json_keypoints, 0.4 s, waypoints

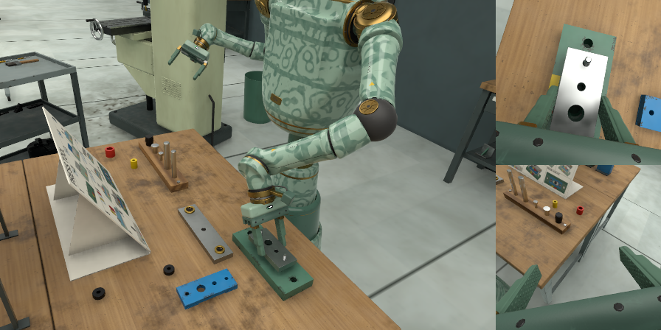R 272 -483 238, 74 35 -57, 62 -70 37, 110. L 398 388 55, -2 46 -89, 100 3 -1, 56. Base. Camera 842 901 699, -48 -71 -52, -85 52 8
{"right": {"points": [183.4, -525.2, 306.3, 232.5, -437.4, 214.0, 312.5, -527.8, 262.2]}, "left": {"points": [400.7, 332.7, 161.9, 435.7, 389.1, 55.0, 359.9, 386.7, 55.8]}, "base": [0.0, 0.0, 0.000]}

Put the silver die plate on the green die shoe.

{"right": {"points": [183.3, -525.7, 305.5, 232.4, -437.8, 213.4, 312.5, -528.3, 261.5]}, "left": {"points": [400.2, 331.5, 148.2, 430.5, 387.2, 41.1, 364.5, 385.8, 42.0]}, "base": [-0.2, 0.0, 0.000]}
